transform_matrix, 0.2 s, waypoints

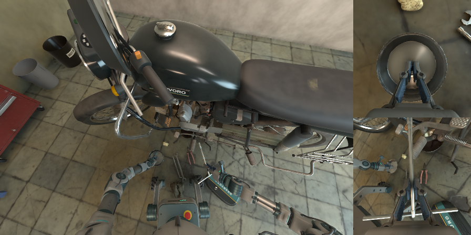R 360 -210 347, 49 49 -72, 33 -87 -37, 8. L 437 194 32, 30 -23 -92, -59 -81 1, 4. Base. Camera 388 -4 1231, 36 -1 -93, -4 -100 0
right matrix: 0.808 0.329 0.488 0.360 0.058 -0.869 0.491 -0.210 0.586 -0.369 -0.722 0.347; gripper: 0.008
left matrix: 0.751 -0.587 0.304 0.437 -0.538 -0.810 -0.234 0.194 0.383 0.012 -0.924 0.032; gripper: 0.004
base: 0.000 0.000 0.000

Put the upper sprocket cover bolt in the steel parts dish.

right matrix: 0.809 0.329 0.487 0.360 0.058 -0.869 0.491 -0.210 0.585 -0.369 -0.722 0.347; gripper: 0.000
left matrix: 0.750 -0.587 0.303 0.436 -0.538 -0.809 -0.234 0.194 0.383 0.012 -0.924 0.026; gripper: 0.000
